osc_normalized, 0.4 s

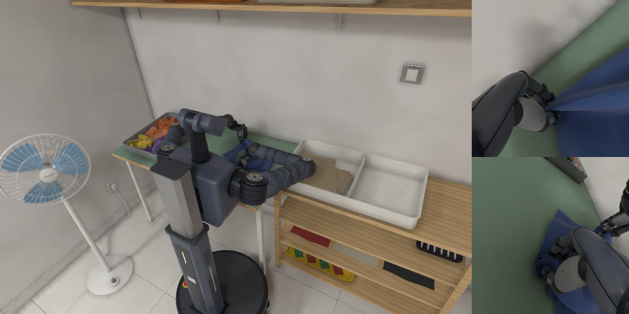R 473 102 777, 3 8 -100, 38 92 8, 9, tips 16 37 120, 21 58 122, 4 66 123, -13 66 122, -28 68 109. L 689 228 801, -1 -4 -100, -100 7 0, 4, tips 17 -37 124, 21 -57 126, 4 -55 126, -13 -50 122, -27 -51 109. Base. Camera -640 -687 1880, 64 48 -60, 54 -84 -9

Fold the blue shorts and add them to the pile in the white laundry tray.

[0.015, 0.031, -0.001, 0.000, 0.000, 0.000, 1.00, 0.005, 0.040, -0.013, 0.002, -0.045, -0.011, 0.000, -0.038, -0.007, 0.000, -0.047, 0.000, -0.001, -0.048, 0.000, 0.000, 0.000, 0.000, 0.000, 0.000, 0.000, 1.00, 0.000, 0.000, 0.000, 0.000, 0.000, 0.000, 0.000, 0.000, 0.000, 0.000, 0.000, 0.000, 0.000, 0.000, 0.000, 0.000, 0.000, 0.000]
